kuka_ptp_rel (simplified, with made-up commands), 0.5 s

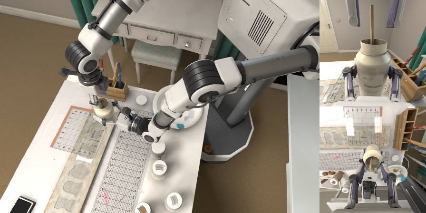R joints 119 -18 61 10 -58 55, 679 -80 277, 0 0 -100, -70 -71 0, 46. L joints 91 -19 71 142 -74 12, 688 -93 181, 57 -82 0, -82 -57 0, 66. Torso joints 737. Camera 717 348 961, -26 -38 -89, -86 52 3

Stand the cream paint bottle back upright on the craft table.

R: PTP_REL {A1 6.66, A2 0.51, A3 -3.64, A4 0.69, A5 -10.20, A6 -0.19}
L: PTP_REL {A1 3.58, A2 3.88, A3 13.47, A4 -3.40, A5 -8.86, A6 -4.82}
L: GRIP(56.2)
